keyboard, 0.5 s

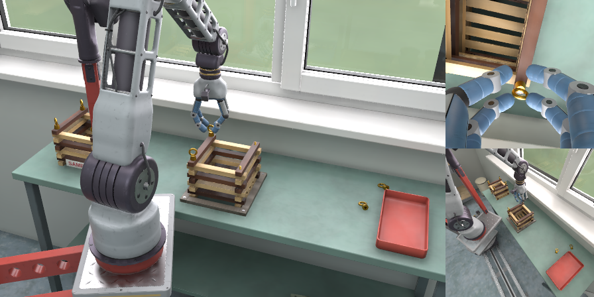R -36 691 1276, -1 100 -4, -99 0 13, 14, tips 18 -15 146, 18 15 146, -18 15 146, -18 -15 146. Base. Camera 1584, 0 52 86, 100 0 0

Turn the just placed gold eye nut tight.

> d16 f16 w9 k4 q62 l3 x1
